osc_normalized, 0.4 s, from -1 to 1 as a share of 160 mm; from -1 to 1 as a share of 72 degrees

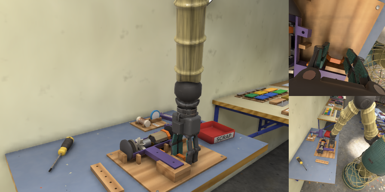R 481 -438 29, 0 -1 -100, -88 47 0, 53. Base. Camera 344 240 411, 38 -89 -25, -92 -39 1

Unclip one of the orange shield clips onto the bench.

[-0.001, 0.000, -0.025, 0.000, 0.000, 0.000, 0.22, 0.000, 0.000, 0.000]
